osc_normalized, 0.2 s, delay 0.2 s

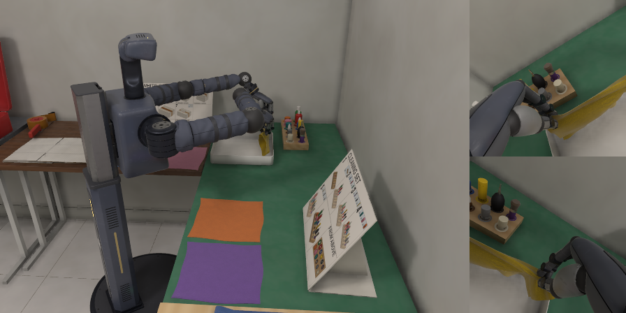R 637 9 146, 11 9 -99, 83 -56 4, 0, tips 15 37 125, 24 50 126, 9 52 126, -10 43 56, -22 41 51. L 743 168 145, -7 -16 -98, -83 56 -3, 0, tips 16 -40 126, 23 -54 126, 9 -54 127, -10 -43 56, -22 -42 51. Base. Camera -289 -1351 842, 44 78 -45, 87 -49 -1

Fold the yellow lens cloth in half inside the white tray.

[-0.032, 0.020, -0.047, -0.008, 0.003, 0.001, 1.00, 0.000, 0.000, 0.000, 0.000, 0.000, 0.000, 0.000, 0.000, 0.000, 0.000, 0.000, 0.000, 0.000, 0.000, 0.000, -0.029, 0.015, -0.048, 0.010, -0.020, 0.010, 1.00, 0.000, 0.000, 0.000, 0.000, 0.000, 0.000, 0.000, 0.000, 0.000, 0.000, 0.000, 0.000, 0.000, 0.000, 0.000, 0.000, 0.000, 0.000]
